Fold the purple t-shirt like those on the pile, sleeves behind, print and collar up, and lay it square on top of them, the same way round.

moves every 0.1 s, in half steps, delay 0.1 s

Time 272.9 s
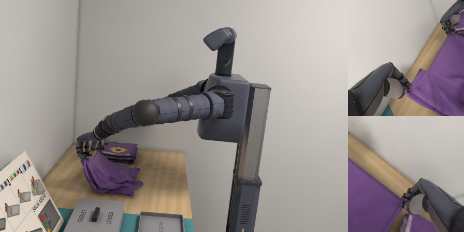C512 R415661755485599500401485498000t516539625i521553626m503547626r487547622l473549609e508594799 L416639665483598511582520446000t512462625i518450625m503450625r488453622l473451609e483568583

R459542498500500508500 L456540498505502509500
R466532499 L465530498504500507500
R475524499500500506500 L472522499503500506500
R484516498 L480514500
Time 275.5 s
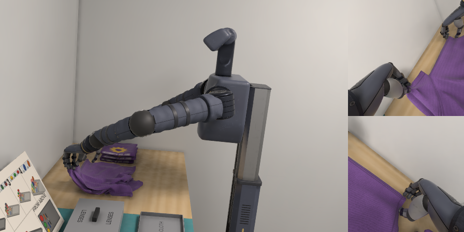C512 R404672755479598500402479498031t515524624i521570625m504570625r488570622l472572609e504600792 L405649664477596515580528446000t512462625i518450625m503450625r488453622l473451609e482576588

R501472499500498497500e494476511 L500500500
R504462496e495472515
R507456493499496496500e497472517 L500500500
R512458489500494494500
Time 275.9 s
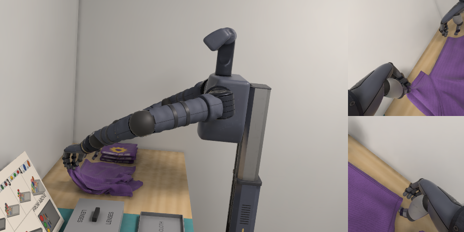C512 R405666754480598500402480497031t515524624i521570625m504570625r488570622l472572609e503596794 L405649664477596515580528446000t512462625i518450625m503450625r488453622l473451609e482576588

R520458478500492494500
R532462467502490493500
R548468452500488492500
R558470439500486492500
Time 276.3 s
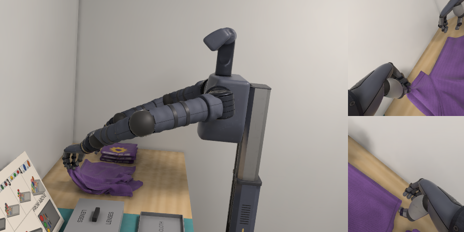C512 R409658750485599499402485491031t515524624i521570625m504570625r488570622l472572609e504591797 L405649664477596515580528446000t512462625i518450625m503450625r488453622l473451609e482576588

R567472431502486493500
R571476424500484494500
R573484420500484494500e497500497
R571490421502484493500e490498493
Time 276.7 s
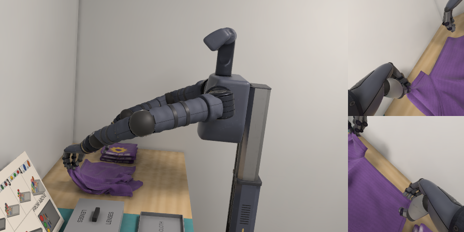C512 R423652735489599498402489481031t515524624i521570625m504570625r488570622l472572609e506590799 L405649664477596515580528446000t512462625i518450625m503450625r488453622l473451609e482576588

R564494422502482493500
R560498426502482496500
R558500428502482496500
R555500428502482496500
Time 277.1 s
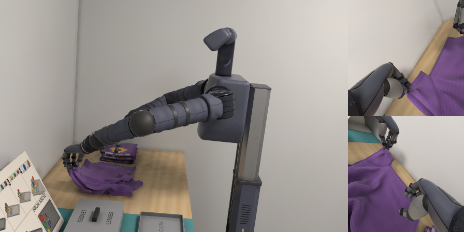C512 R437650718493600498405493469031t515524624i521570625m504570625r488570622l472572609e503591797 L405649664477596515580528446000t512462625i518450625m503450625r488453622l473451609e482576588

R554500426502480496500
R553502425502480496500e477512467
R553502425502480496500e473508463
R553502425502478496500
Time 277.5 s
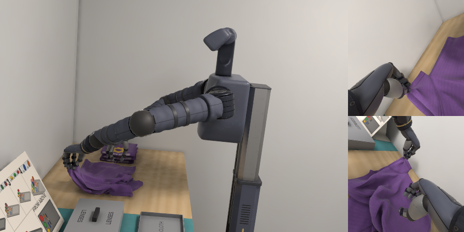C512 R450651701497600499411497454031t515524624i521570625m504570625r488570622l472572609e498595788 L405649664477596515580528446000t512462625i518450625m503450625r488453622l473451609e482576588

R550504425500478497500
R547506428500478497500
R541506436501480499500
R535504444501484499500
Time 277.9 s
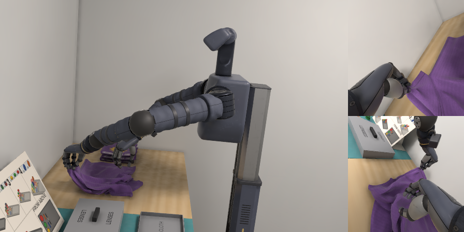C512 R460651686499600499419499442031t515524624i521570625m504570625r488570622l472572609e494598781 L405649664477596515580528446000t512462625i518450625m503450625r488453622l473451609e482576588

R527504455501488499500
R521504467500490500500
R515504478500492500500
R509502486
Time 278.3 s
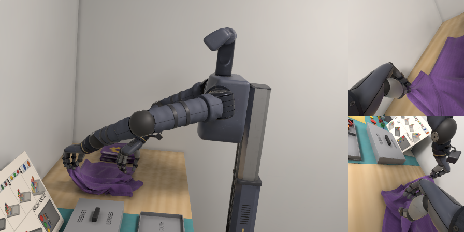C512 R466652676499600500425500434031t515524624i521570625m504570625r488570622l472572609e491600774 L405649664477596515580528446000t512462625i518450625m503450625r488453622l473451609e482576588

R504500493499498499500e494494494
hold
hold
hold
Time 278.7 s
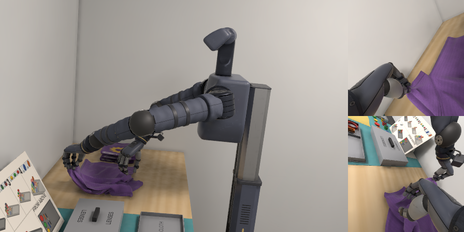C512 R467653674500600500427500432031t515524624i521570625m504570625r488570622l472572609e490600772 L405649664477596515580528446000t512462625i518450625m503450625r488453622l473451609e482576588

L500500497 B500500499
R500500503 L499500496 B499500497
R500500506500502500500 L497498491500498500500 B498500493
R500500508 L495498489 B497500490
R501498510500502500500 L493498487500498500500 B495500487
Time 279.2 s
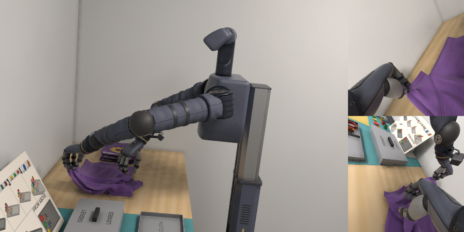C512 R467653676500600500425500434031t515524624i521570625m504570625r488570622l472572609e493600774 L405649665477596516580528446000t512462625i518450625m503450625r488453622l473451609e481576589

R500498511500504500500 L492500480499496501500 B494500484
R500500511 L492500474499494501500 B494500481
R501500510 L491500467500494500500 B494500479
R500500508500502500500 L491500462500494500500 B493500478
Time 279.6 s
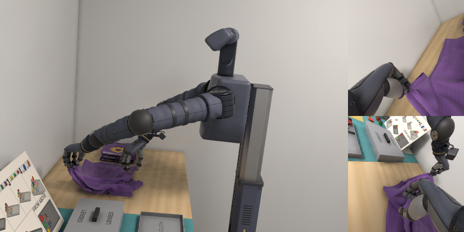C512 R470653684500600500421500439031t515524624i521570625m504570625r488570622l472572609e501600780 L404649669477596516578528444000t512462625i518450625m503450625r488453622l473451609e480575592

L491498456500492500500 B493500478
R501500501 L493498455500492500500 B493500478
L491500453500492500500 B493500478
L493500452500492500500 B493500479
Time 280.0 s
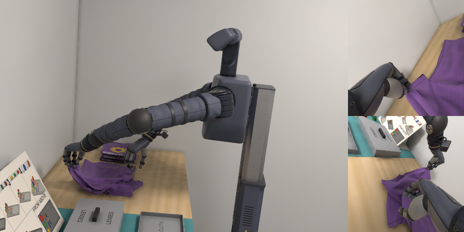C512 R472653691500600500417500444031t515524624i521570625m504570625r488570622l472572609e509600784 L404649670477596516578528444000t512462625i518450625m503450625r488453622l473451609e479575592

L493500452500492500500 B493500480
R500500497 L493500455500492500500 B494500482
R500500494 L495500457500492500500 B495500485
R499500493500498500500 L497500459500492500500 B496500488
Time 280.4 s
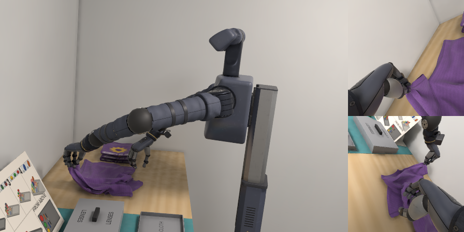C512 R476653696500600500414500449031t515524624i521570625m504570625r488570622l472572609e518600787 L404649670477596516578528444000t512462625i518450625m503450625r488453622l473451609e480575592

R499500490 L499500465500494500500e512494478 B497500491
R499500490501496501500 L499500473500496500500e509492483 B498500494
R499498490 L501500477500496500500e507498487
R499498490500498500500 L500500480
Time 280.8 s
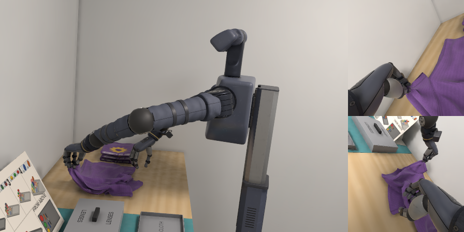C512 R477653697500600500413500450031t515524624i521570625m504570625r488570622l472572609e521600787 L405649667477596515579528445000t512462625i518450625m503450625r488453622l473451609e481574591

R499500490500498500500 L502500484500498500500
R499502493500498500500 L502500490
R499500499
hold
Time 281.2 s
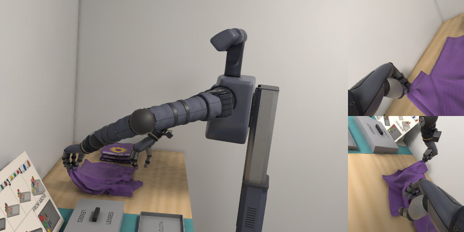C512 R477653695500600500414500449031t515524624i521570625m504570625r488570622l472572609e520600786 L405649664477596515580528446000t512462625i518450625m503450625r488453622l473451609e482574589

hold
R501500499
hold
hold
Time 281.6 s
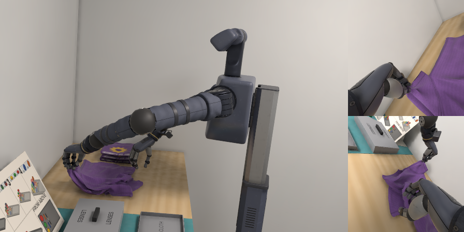C512 R477653695500600500414500449031t515524624i521570625m504570625r488570622l472572609e520600786 L405649664477596515580528446000t512462625i518450625m503450625r488453622l473451609e482574588

R500504500
R500510500
R499522499
R499532496500498500500
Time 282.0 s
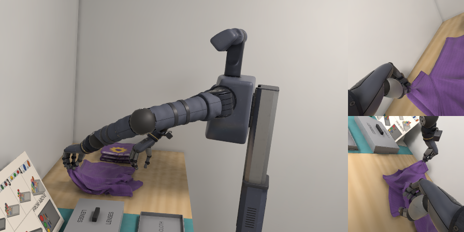C512 R477654695500600500414500449031t515524624i521570625m504570625r488570622l472572609e520601785 L405649664477596515580528446000t512462625i518450625m503450625r488453622l473451609e482574588

R499538496
R497540497
R497542497
R500542497
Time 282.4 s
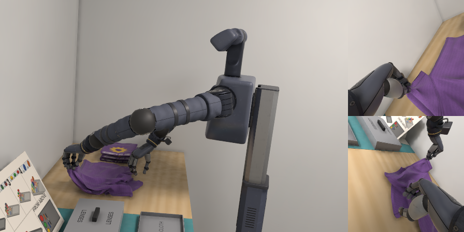C512 R476661694500600500415500448031t515524624i521570625m504570625r488570622l472572609e522604784 L405649664477596515580528446000t512462625i518450625m503450625r488453622l473451609e482574588

R500540497
R499540499
R499530499e503508494
R500520500
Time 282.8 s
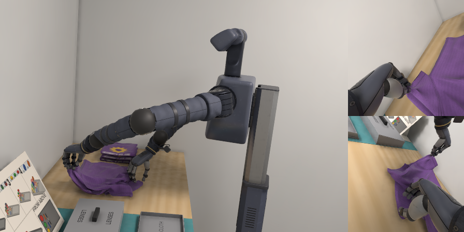C512 R476671694500600500415500448031t515524624i521570625m504570625r488570622l472572609e524609781 L405649664477596515580528446000t512462625i518450625m503450625r488453622l473451609e482574588

R499510501
hold
hold
hold
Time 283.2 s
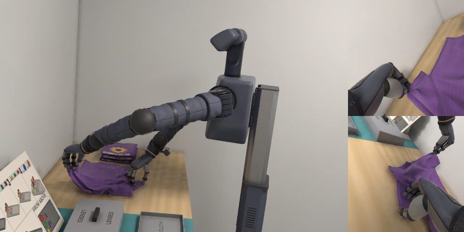C512 R476673694500600500415500448031t515524624i521570625m504570625r488570622l472572609e524609781 L405649664477596515580528446000t512462625i518450625m503450625r488453622l473451609e482574588

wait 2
R500502500
R500504500
hold
R501502499
R500504500
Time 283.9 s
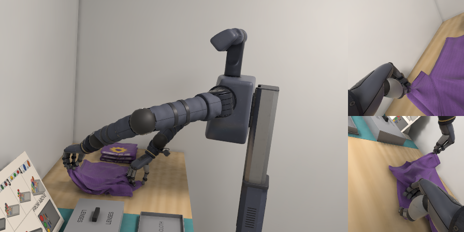C512 R476674694500600500415500448031t515524624i521570625m504570625r488570622l472572609e524609781 L405649664477596515580528446000t512462625i518450625m503450625r488453622l473451609e482574588

R500504500
hold
R500502500
R501504501
R501504501
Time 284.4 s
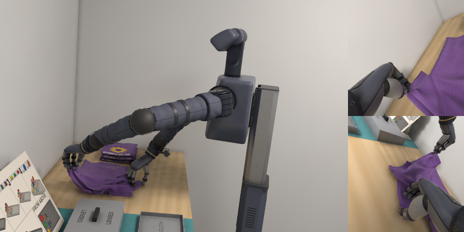C512 R476675694500600500415500448031t515524624i521570625m504570625r488570622l472572609e524610781 L405649664477596515580528446000t512462625i518450625m503450625r488453622l473451609e482574588

R501504501
R500506500
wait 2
Rm500501501
Rt500504500i500497500m500498501r500496500l500496500
Rt500505500i500496500m500496500r500495500l500495500
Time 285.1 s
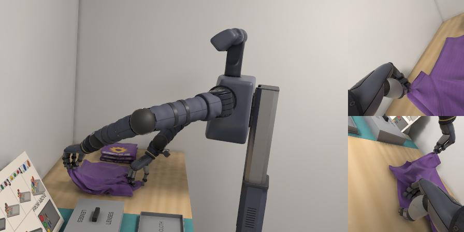C512 R476675693499600500415499448030t515524624i521569625m504569625r488570622l472572609e524610781 L405649664477596515580528446000t512462625i518450625m503450625r488453622l473451609e482574588

Rt500505500i500496500m500495500r500495500l500495500
Rt500505500i500495500m500495500r500495500l500495500
R503506503t500505500i500495500m500496500r500495500l501495500
Ri500495500m500496500r500495500l501495500
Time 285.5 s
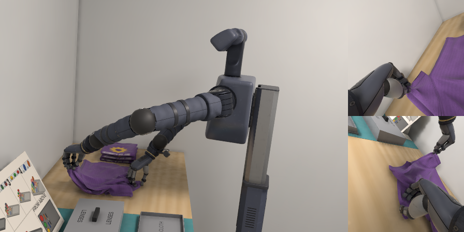C512 R476675693499600500415499448019t515530625i521565625m504564625r488564622l472566609e524610781 L405649664477596515580528446000t512462625i518450625m503450625r488453622l473451609e482574588

Rt500505500i500495500m500496500r500494500l500495500
Rt500505500i500495500m500496500r500494500l500495500
Rt500505500i500495500m500496500r500494500l500495500
Rt500505500i500495500m500496500r500494500l500495500
